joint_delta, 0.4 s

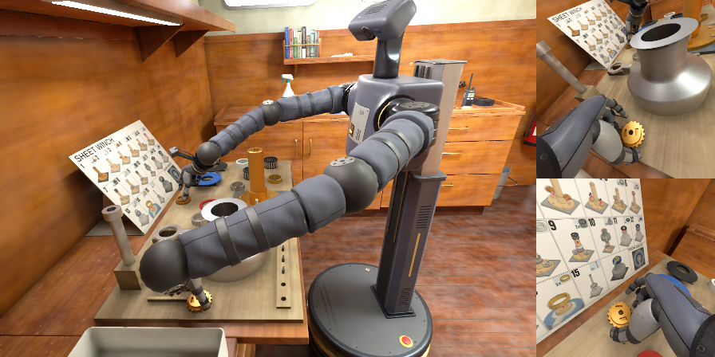R joints 84 -4 -103 47 48 -83 137, 731 -33 49, 40 11 -91, 35 -94 4, 46, tips 15 5 124, 16 88 125, 6 44 74, -10 40 66, -21 39 59. L joints 85 48 -102 34 142 -80 -72, 602 430 49, -21 -15 -97, -58 82 0, 46, tips 15 -5 124, 15 -88 125, 7 -44 74, -10 -40 66, -21 -39 59. Torso joints 639. Base. Camera 454 867 510, -4 -90 -43, -100 6 -4

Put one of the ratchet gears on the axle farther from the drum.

R498501498502496503506498t500503500i500497500m500500500r500500500l500500500 L497499501499500501499499t500497500i500502500m500500500r500500500l501500500 B500500500
